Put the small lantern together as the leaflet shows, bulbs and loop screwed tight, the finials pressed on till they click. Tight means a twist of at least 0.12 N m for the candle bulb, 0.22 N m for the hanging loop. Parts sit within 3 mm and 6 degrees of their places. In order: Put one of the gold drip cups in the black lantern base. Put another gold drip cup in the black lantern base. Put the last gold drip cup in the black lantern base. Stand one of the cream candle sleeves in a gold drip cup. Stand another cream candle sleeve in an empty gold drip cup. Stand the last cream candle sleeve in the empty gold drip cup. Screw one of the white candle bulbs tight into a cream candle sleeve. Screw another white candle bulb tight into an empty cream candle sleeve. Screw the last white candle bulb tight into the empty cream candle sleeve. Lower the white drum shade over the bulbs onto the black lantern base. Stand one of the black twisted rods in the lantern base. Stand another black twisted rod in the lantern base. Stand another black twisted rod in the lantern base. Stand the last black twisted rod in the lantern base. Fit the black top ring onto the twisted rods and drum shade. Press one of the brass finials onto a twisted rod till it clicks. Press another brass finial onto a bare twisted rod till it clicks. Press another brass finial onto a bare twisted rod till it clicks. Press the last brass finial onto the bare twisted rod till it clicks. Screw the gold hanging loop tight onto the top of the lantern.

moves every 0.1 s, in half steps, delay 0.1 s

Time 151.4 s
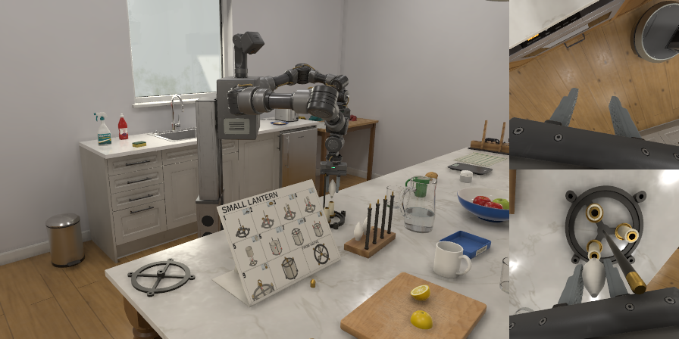C516 R583636656500600500402500519031e560533610 L623601821500600500400500494050e568516844

R500512500
R500510500
R498510500502500500500
R498510500
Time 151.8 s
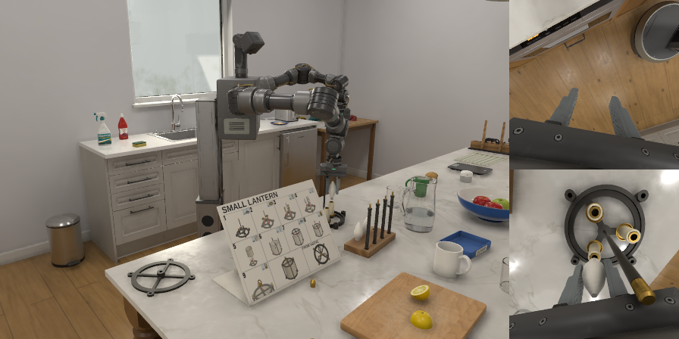C516 R583638656500600500402500519031e561535611 L623601821500600500400500494050e568516844

R498510500
R500510500
R500510502
R500510502
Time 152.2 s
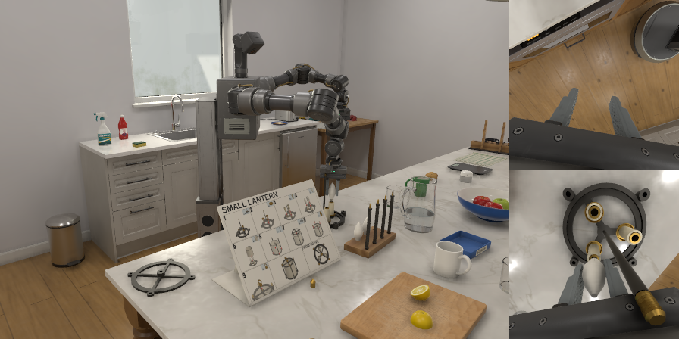C516 R583640656500600501402500519031e561536610 L623601821500600500400500494050e568516844

R500510500
R500508500
hold
R500502498
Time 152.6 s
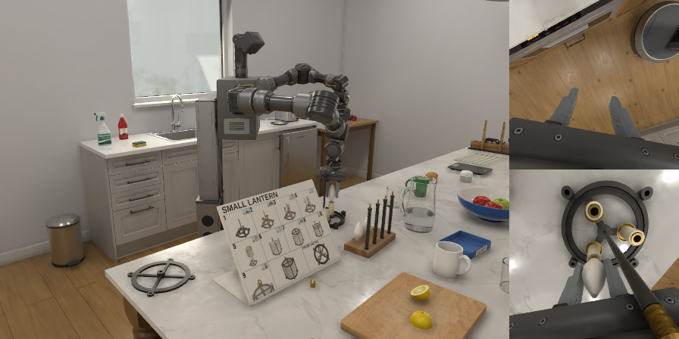C516 R583642656500600501402500519031e561538611 L623601821500600500400500494050e568516844

hold
hold
R500502498500524500500
R500502498500564500500
R500502498500596500500
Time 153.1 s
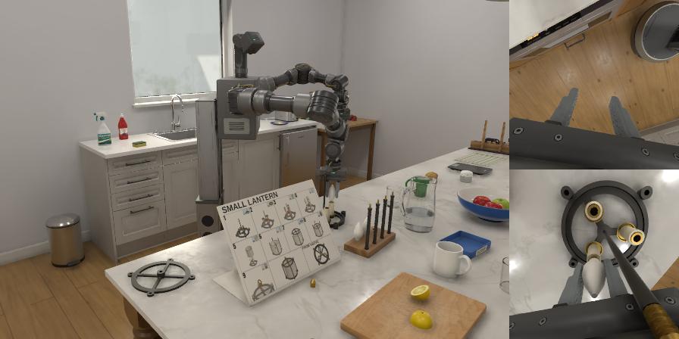C516 R583642656500600501403500523031e561538610 L623601821500600500400500494050e568516844

R500504498500610500500
R500504498500612500500
R500502498500612500500
R500502498500610500500
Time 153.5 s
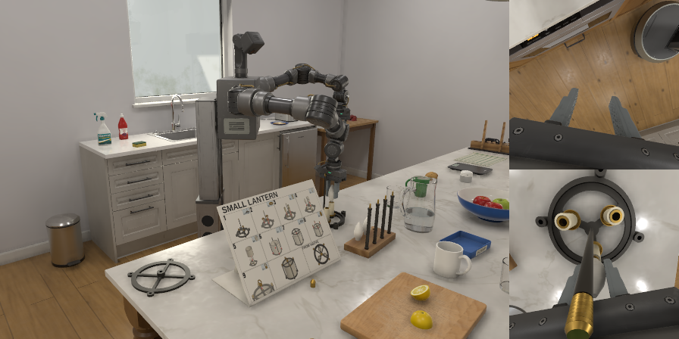C516 R583642656501600501439500580031e559542609 L623601821500600500400500494050e568516844

R500504498500612502500
R500504498500590500500
R500504498500550500500
hold
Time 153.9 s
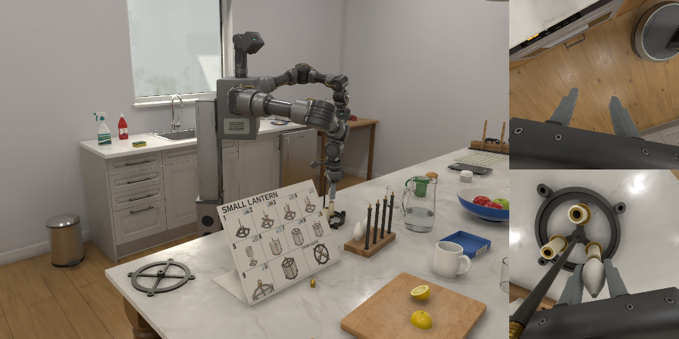C516 R583642656501600500506500600031e558546608 L622601821500600500400500494050e568516844

hold
hold
R500500498500500500510
R500500498500500500508
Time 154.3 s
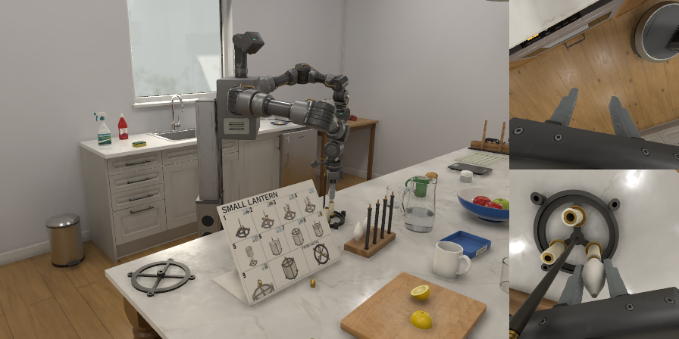C516 R583642656501600500513500599031e558546608 L622601821500600500400500494050e568516844

hold
R500500502
R500490502500496500497
R500472500500492500500
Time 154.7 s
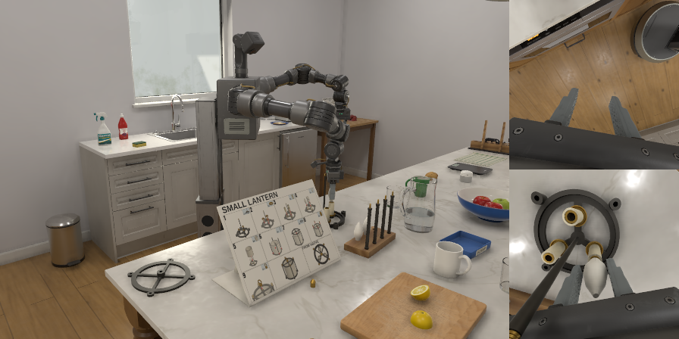C516 R583642656501600500513500599036e558546608 L623601821500600500400500494050e568516844

R500458500500488500500
R500452500500486500500
R500460500500466500500
R500478500500430500500
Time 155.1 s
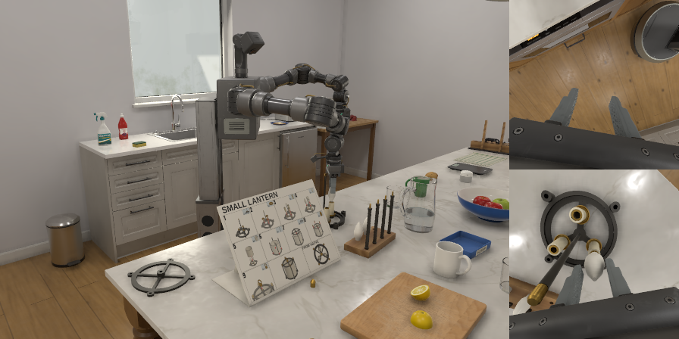C516 R583634656501600500504500600036e558542607 L623601821500600500400500494050e568516844

R498494500500400500497e504482501
R498500500500386500500
R500500500500386500500
R500500498498386500500
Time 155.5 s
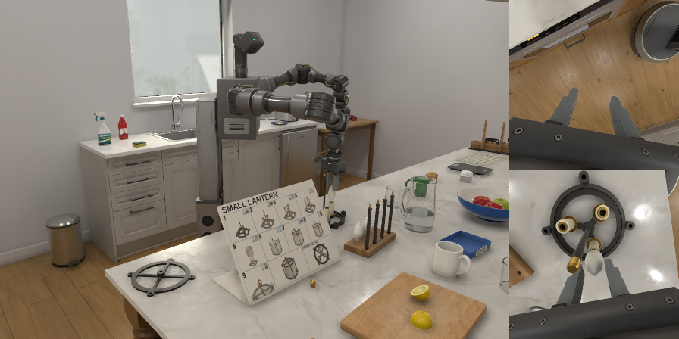C516 R583633656501600501441500581033e558538607 L623601821500600500400500494050e568516844

R500500500500386500500e505482505
R500500500500384500500
R500500500500386500500
R498500500500388500500
